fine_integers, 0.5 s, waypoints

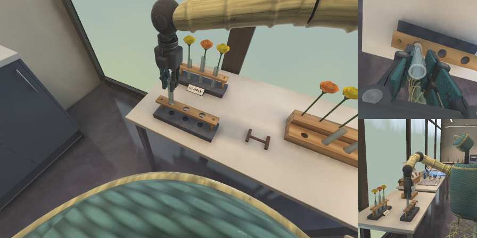R 552 260 205, 0 0 -100, -8 -100 0, 21. Camera 119 30 601, 57 25 -79, 41 -91 0
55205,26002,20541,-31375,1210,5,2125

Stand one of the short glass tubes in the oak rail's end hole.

55114,26040,16752,-31378,1201,4,6
